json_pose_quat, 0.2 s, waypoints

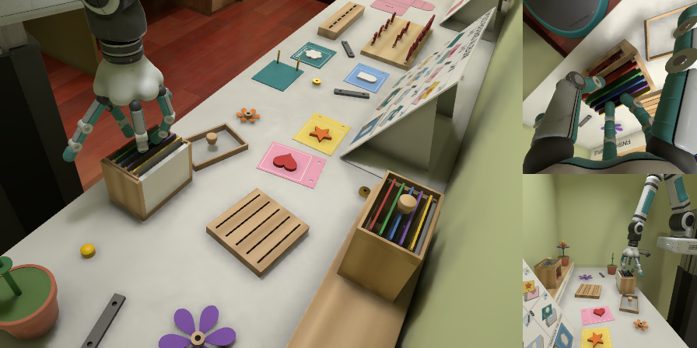R 379 142 129, 7 1 -100, 97 23 7, 35, tips 0 -26 147, 111 -36 130, 15 21 147, -14 20 147, -112 -36 130. Camera 879 -114 593, -46 54 -70, 69 71 10
{"arm": {"position": [0.379, 0.142, 0.129], "rotation": [0.026, 0.621, 0.783, 0.024], "gripper": 0.035, "thumb": [0.000, -0.026, 0.147], "index": [0.111, -0.036, 0.130], "middle": [0.015, 0.021, 0.147], "ring": [-0.014, 0.020, 0.147], "little": [-0.112, -0.036, 0.130]}}

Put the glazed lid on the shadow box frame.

{"arm": {"position": [0.379, 0.142, 0.139], "thumb": [0.000, -0.025, 0.147], "index": [0.112, -0.036, 0.130], "ring": [-0.015, 0.020, 0.147], "little": [-0.113, -0.036, 0.129]}}
